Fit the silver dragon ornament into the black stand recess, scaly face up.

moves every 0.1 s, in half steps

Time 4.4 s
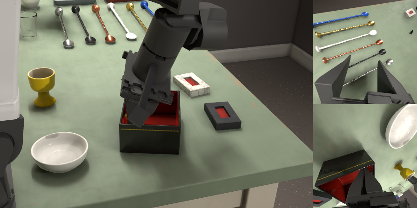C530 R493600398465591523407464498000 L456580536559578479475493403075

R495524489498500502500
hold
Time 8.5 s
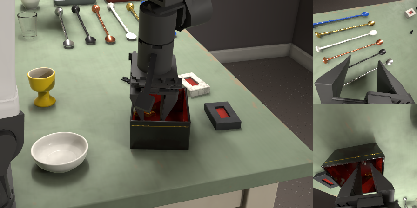C530 R503603405494599516400494499027 L456580536559578479475493403075

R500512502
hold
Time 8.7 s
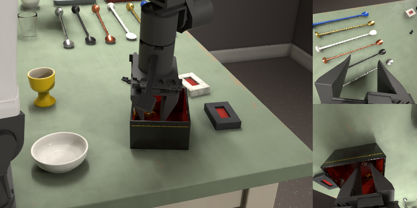C530 R504603405493599515400493498027 L456580536559578479475493403075

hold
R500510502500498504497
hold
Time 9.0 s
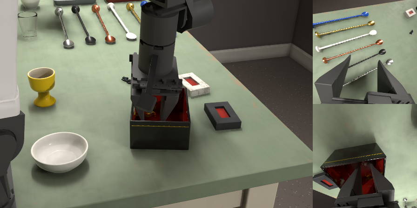C530 R504603405493599515400493498027 L456580536559578479475493403075

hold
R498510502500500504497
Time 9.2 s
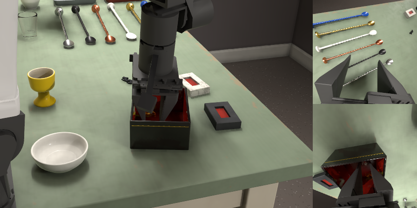C530 R504603405493599515400493498024 L456580536559578479475493403075

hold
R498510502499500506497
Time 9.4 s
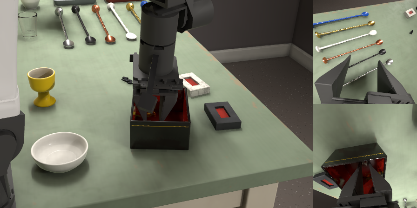C530 R504603405493599515400493498021 L456580536559578479475493403075

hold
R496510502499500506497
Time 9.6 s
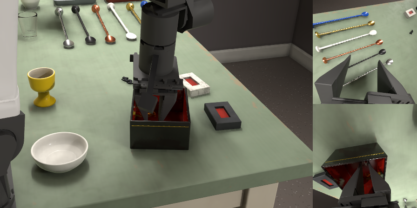C530 R504603405493599515400493498018 L456580536559578479475493403075

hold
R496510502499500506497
